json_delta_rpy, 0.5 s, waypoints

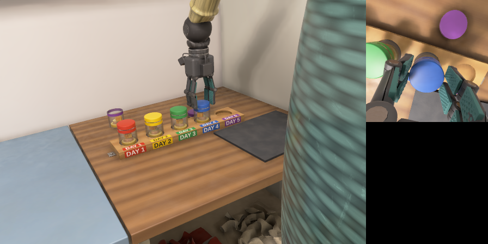R 776 -302 94, 1 0 -100, -14 -99 -1, 55. Base. Camera 16 326 447, 74 -54 -40, -61 -79 -8

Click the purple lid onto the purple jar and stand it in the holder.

{"arm": {"position": {"x": 0.1, "y": -0.3, "z": -1.0}, "rotation": {"roll": -0.1, "pitch": 0.0, "yaw": 0.0}, "grip": 0.59}, "base": {"forward": 0.1, "left": 0.0, "turn_left": 0.0}}
